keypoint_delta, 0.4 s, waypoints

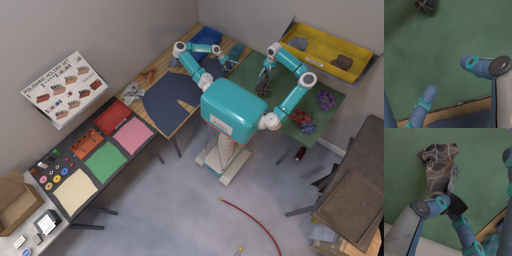R 453 1240 1066, 1 100 -1, -58 1 81, 0, tips 0 -6 125, 75 0 122, 0 6 124, -76 0 122. L 219 1374 1245, 63 72 -30, -43 0 -90, 40, tips 0 26 123, 96 0 109, 0 -27 124, -90 0 114. Base. Camera 2350, -7 89 45, 100 8 0

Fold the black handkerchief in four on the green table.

R500476500499499500499499500t500515491i500500500m500481488r500500500 L500500500498500496502500504i500500500m500500500r496500496
